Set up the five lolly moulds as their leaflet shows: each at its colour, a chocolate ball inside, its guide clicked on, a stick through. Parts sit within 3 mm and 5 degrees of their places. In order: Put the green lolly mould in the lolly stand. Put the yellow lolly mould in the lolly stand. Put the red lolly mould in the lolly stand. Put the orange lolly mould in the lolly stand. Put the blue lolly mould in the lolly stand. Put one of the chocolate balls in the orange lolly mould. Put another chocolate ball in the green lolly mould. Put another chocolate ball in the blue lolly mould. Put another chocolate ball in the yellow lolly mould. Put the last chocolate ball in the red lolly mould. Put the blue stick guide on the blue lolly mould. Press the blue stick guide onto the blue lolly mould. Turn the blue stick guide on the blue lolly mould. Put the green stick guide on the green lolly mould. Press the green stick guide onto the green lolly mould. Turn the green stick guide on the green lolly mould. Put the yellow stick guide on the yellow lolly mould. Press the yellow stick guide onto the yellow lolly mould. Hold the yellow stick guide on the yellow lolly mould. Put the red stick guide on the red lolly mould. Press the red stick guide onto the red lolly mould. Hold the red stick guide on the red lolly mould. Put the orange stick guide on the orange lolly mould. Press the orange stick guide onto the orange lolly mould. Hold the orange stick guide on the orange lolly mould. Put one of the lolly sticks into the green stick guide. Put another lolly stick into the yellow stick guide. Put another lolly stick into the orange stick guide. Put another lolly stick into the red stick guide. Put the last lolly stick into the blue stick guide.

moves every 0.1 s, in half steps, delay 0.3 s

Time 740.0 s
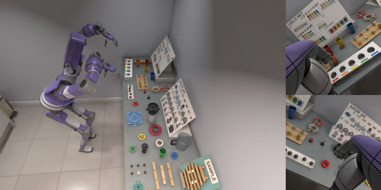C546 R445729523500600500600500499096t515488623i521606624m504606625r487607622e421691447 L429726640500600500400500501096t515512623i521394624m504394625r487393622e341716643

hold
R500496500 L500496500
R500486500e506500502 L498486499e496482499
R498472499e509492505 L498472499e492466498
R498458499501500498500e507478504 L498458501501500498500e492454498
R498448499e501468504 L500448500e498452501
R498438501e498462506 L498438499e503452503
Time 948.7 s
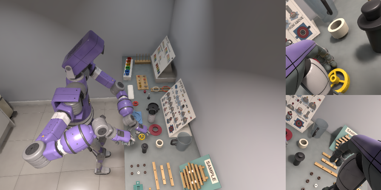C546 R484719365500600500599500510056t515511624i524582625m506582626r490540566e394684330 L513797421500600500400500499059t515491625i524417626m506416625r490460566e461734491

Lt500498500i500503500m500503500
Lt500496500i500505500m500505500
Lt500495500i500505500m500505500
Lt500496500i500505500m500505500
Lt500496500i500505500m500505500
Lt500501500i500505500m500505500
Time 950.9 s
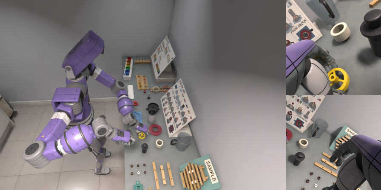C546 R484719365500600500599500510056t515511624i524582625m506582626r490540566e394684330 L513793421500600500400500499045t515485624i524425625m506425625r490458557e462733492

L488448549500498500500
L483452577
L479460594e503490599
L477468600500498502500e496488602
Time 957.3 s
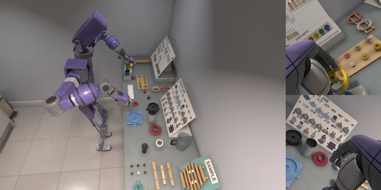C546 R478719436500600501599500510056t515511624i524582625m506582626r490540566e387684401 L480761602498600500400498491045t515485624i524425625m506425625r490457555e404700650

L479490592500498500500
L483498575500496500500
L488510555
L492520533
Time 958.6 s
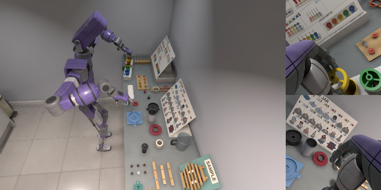C546 R478719436500600500599500510056t515511624i524582625m506582626r490540566e387684401 L473760634498600500401498487045t515485624i524425625m506425625r490457555e382686651

L500532500
L500524500
L500516500
L500514500
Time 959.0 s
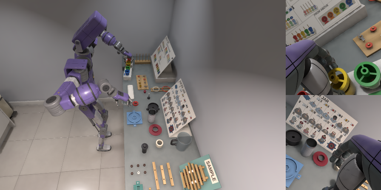C546 R478719436500600500599500510056t515511624i524582625m506582626r490540566e387684401 L473772634499600499401499487045t516485624i524425625m506425625r490457555e385689652

hold
hold
L500500500
hold
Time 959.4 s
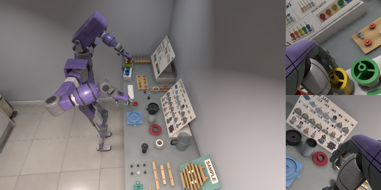C546 R478719436500600500599500510056t515511624i524582625m506582626r490540566e387684401 L473775634499600499401499487045t516485624i524425625m506425625r490457555e387691652

Lt500489498i500506499m500505498
Lt500496500i500502500m500502500
Lt500501500i500499500m500499500
Lt500501500i500498500m500499500
Lt500501500i500498500m500498500
Lt500502500i500498500m500497500
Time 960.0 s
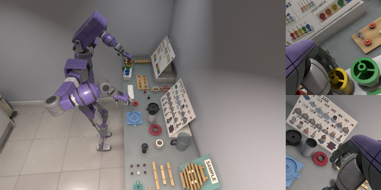C546 R478719436500600500599500510056t515511624i524582625m506582626r490540566e387684401 L473776634499600499401499487046t516486624i524425626m506425625r490457555e387691652

Lt500504500i500494500m500494500r500501502
Lt500502500i500495500r500501505
Lr500501505
Lt500499500r500501505
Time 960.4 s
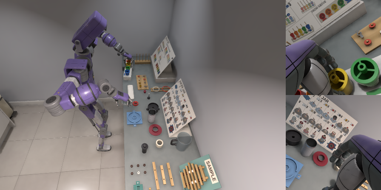C546 R478719436500600500599500510056t515511624i524582625m506582626r490540566e387684401 L473775634499600499401499487050t515488624i524422626m506422625r490457555e387691652

L500496500r500501505
L498476500r500501504
L498458500502500498500r500501503
L498466500
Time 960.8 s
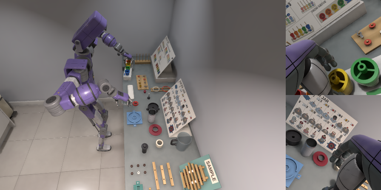C546 R478719436500600500599500510056t515511624i524582625m506582626r490540566e387684401 L473775634499600499401499487057t515490624i524417626m506418625r490458561e387691652

L500486498
hold
hold
L471500503
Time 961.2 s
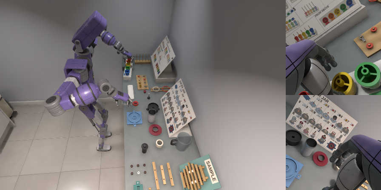C546 R478719436500600500599500510056t515511624i524582625m506582626r490540566e387684401 L473770634500600500401500487056t515489624i524417626m506418625r490460566e384688651

L447500506e459478493
L449502506
L470506503
L488512501
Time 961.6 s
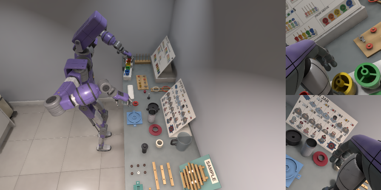C546 R478719436500600500599500510056t515511624i524582625m506582626r490540566e387684401 L472769634500600500401500487056t515489624i524417626m506418625r490460566e383687651

L496518502
L500524500
L496530500
L496536500
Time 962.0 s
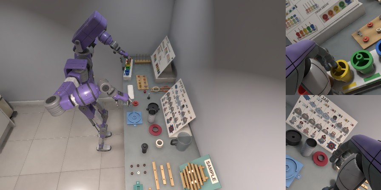C546 R478719436500600500599500510056t515511624i524582625m506582626r490540566e387684401 L464771635500600500401500487056t515489624i524417626m506418625r490460566e378685650

L494540501
L494540501i500499501
L492536501i500497502
L494522501
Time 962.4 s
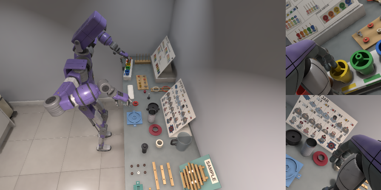C546 R477719436500600501599500510056t515511624i524582625m506582626r490540566e387684401 L465772634504600500401504488056t515489624i524418625m506418625r490460566e378685651

L494506501i501496502
L498496502
L504488500i501497501
L529488497
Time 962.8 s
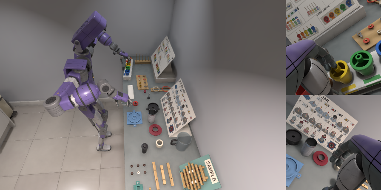C546 R477719436500600501599500510056t515511624i524582625m506582626r490540566e387684401 L465772634505600499401505487056t515489624i523419625m506418625r490460566e378685650

L551494494i500501500
L549506494i499502499
L532516498
L512528499
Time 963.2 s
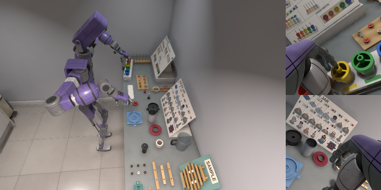C546 R478719436500600500599500510056t515511624i524582625m506582626r490540566e387685401 L466770634501600500401501487058t515489624i524415626m506418625r490460566e379685651

L502534500
L500530500
L500518500i500501500
hold
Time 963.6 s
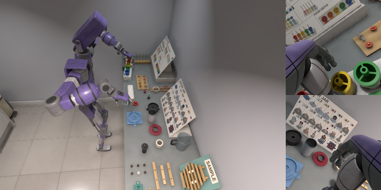C546 R478719436500600500599500510056t515511624i524582625m506582626r490540566e387684401 L473773634500600500401500487057t515489624i523417625m506418625r490460566e386690652

hold
L500502500
hold
Lt500497500i500503500m500503500
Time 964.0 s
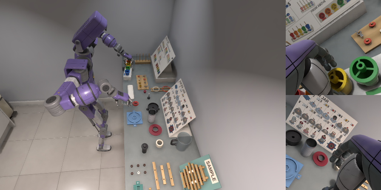C546 R478719436500600500599500510056t515511624i524582625m506582626r490540566e387684401 L473777633500600500401500487056t515489624i523418625m506418625r490460566e387691652

L500500500t500495500i500505500m500505500
Li500505500m500505500
Lt500496500i500505500m500505500
Lt500501500i501500500m500505500
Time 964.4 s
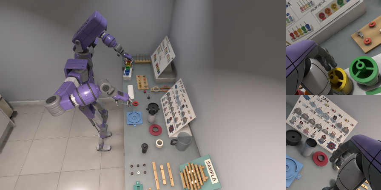C546 R478719436500600500599500510056t515511624i524582625m506582626r490540566e387684401 L473777633500600500401500487053t515488624i523419625m506419625r490460566e387691652

Lt500499500i500501500m500501500
Lt500493499i500502500m500501499r500500499
Lt500488499i499505500m500503499r500500497
L500498500t500487498i499505499m500505498
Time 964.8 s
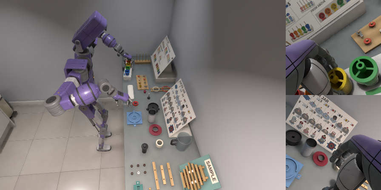C546 R478719436500600500599500510056t515511624i524582625m506582626r490540566e387684401 L473777633500600500401500487048t515487625i524423625m506424626r490460566e387691652

L500492500i499507499m500507499r500500497
L500484500r500500497
L500476500t501488499i500507499
L500474500r500499497
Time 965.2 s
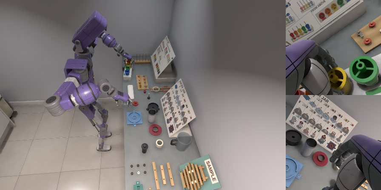C546 R478719436500600500599500510056t515511624i524582625m506582626r490540566e387684401 L473777633500600500401500487046t515484624i523423625m506423625r490460563e387691652

L500482500
L500492500r500499497
hold
hold
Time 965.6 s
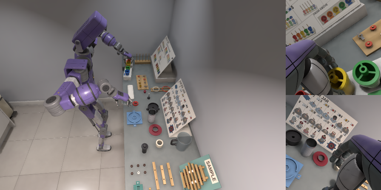C546 R478719436500600500599500510056t515511624i524582625m506582626r490540566e387684401 L473772634500600500401500487045t515485625i524424625m506424626r490459559e386690652

Lr500499498
hold
L500508500
L498520500500504500500
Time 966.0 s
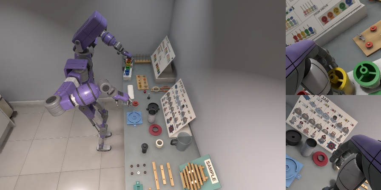C546 R478719436500600500599500510056t515511624i524582625m506582626r490540566e387684401 L473772633500600500401500487045t515485625i524424625m506424626r490458557e385689652

L498524500
L498520500
L498514500
L500510500
L500506500502500498500
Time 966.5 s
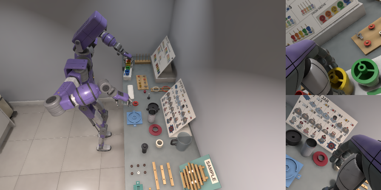C546 R478719436500600500599500510056t515511624i524582625m506582626r490540566e387684401 L473775633500600500401500489045t516485625i524424625m506424626r490457555e386690652

hold
L500502500500500500500
hold
L500500500
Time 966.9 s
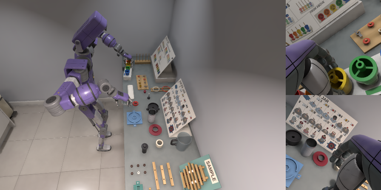C546 R478719436500600500599500510056t515511624i524582625m506582626r490540566e387684401 L473777633500600500401500489045t516485625i524424625m506424626r490457555e387691652

Li499506499
Lt500494499i500503499m500503499
Lt500501500i500499500m500499500
hold
Lt500501500i500498500m500498500
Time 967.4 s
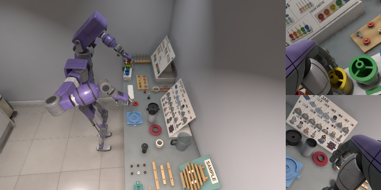C546 R478719436500600500599500510056t515511624i524582625m506582626r490540566e387684401 L473777633500600500401500489045t516485625i524424625m506424626r490457555e387691652

Lt500502500i500498500m500498500
Lt500503500i500497500m500497500
Lt500504500i500495500m500494500r500501504
Lr500501505
Lt500501500r500500506
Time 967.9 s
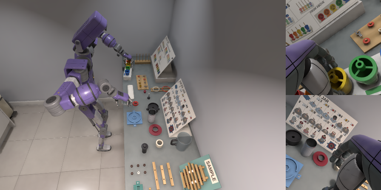C546 R478719436500600500599500510056t515511624i524582625m506582626r490540566e387684401 L473777633500600500401500489050t515487625i524421625m506422626r490457555e387691652

Lr500501506
hold
Lr500501503
L500484500
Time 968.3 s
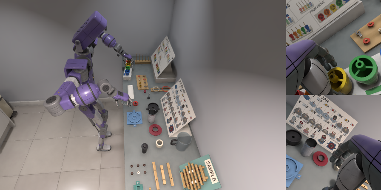C546 R478719436500600500599500510056t515511624i524582625m506582626r490540566e387684401 L473777633500600500401500489059t515490625i524417625m506416626r490458561e387691652

L500460500
L504446480r500500501
L512446447
L520462414500498500500
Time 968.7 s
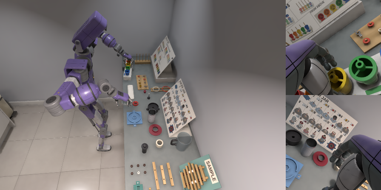C546 R478719436500600500599500510056t515511624i524582625m506582626r490540566e387684401 L473776633500600500401500489059t515490625i524417625m506416626r490460565e387691652

L527480392
L527498384
L529506385500498500500e587550492
L527510384
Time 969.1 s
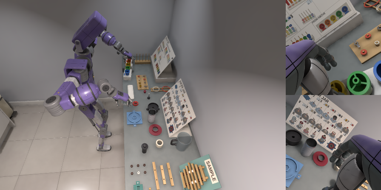C546 R478719436500600500599500510056t515511624i524582625m506582626r490540566e387684401 L475766624501600500401501489059t515490625i524417625m506416626r490460566e387690652

L527510384500498500500
L525514386
L527514384
L526516382500498500500
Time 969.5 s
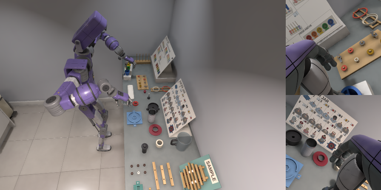C546 R478719436500600500599500510056t515511624i524582625m506582626r490540566e387684401 L481766601501600501401501487059t515490625i524417625m506416626r490460566e404700650

L523516384e601554429
L523518384500498500500e596548420
L525516384e589546412
L523518386500498500500e577544404
